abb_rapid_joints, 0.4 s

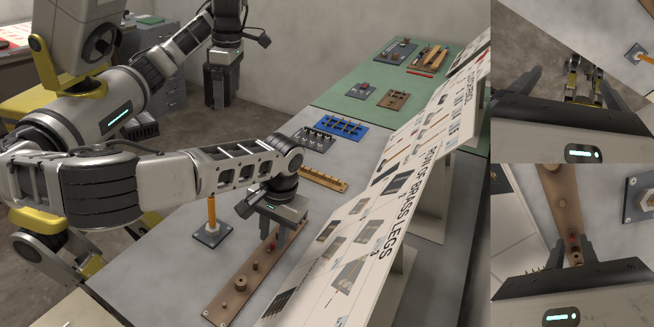R joints 111 19 -115 83 -68 76 -15, 490 -80 38, 0 0 -100, -95 32 0, 30. L joints 133 50 -93 118 129 -103 72, 305 177 219, 0 0 -100, 0 -100 0, 110. Torso joints 259. Base. Camera 553 -541 562, -21 78 -59, 96 28 2
T_ROB_R: MoveAbsJ [111.3,19.5,-115.0,83.5,-67.6,76.1,-14.6], vmax, fine, tool0;
T_ROB_R: g_MoveTo 30.2;
T_ROB_L: MoveAbsJ [132.6,49.8,-93.0,117.8,128.7,-102.6,71.7], vmax, fine, tool0;
T_ROB_L: g_MoveTo 110.0;
Set_torso [259.0];
Set_base [0.0,0.0,0.0];

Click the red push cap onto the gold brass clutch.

T_ROB_R: MoveAbsJ [110.4,19.1,-115.2,83.1,-68.1,75.4,-14.6], vmax, fine, tool0;
Set_base [-0.1,0.0,0.0];
